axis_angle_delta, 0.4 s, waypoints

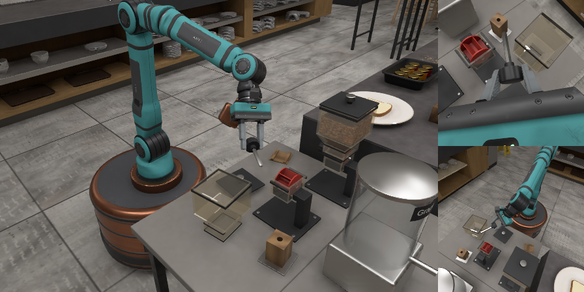R 699 -272 212, 31 -55 -78, -72 -67 18, 40. Camera 1035 -1035 752, -42 72 -54, 87 49 -3

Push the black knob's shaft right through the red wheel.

position: -1.1 2.7 -5.9; rotation: -0.55 0.13 0.82 31.9; gripper: 3.0
